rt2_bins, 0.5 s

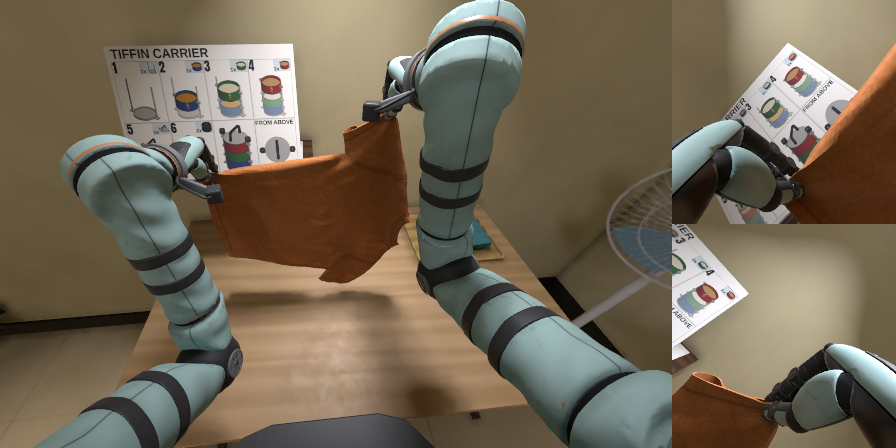R 513 -132 1323, 53 0 -85, 85 0 53, 0, tips 14 32 105, 18 41 105, 4 40 106. L 513 186 1218, 50 0 -86, -86 0 -50, 0, tips 12 -31 105, 19 -43 106, 2 -42 106. Base. Head -5 42. Camera 97 -7 1478, 71 -7 -70, -9 -100 0

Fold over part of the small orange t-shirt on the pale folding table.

0 128 128 128 128 128 128 255 128 128 128 128 128 128 128 128 128 128 128 128 128 128 128 255 128 128 128 128 128 128 128 128 128 128 128 128 128 128
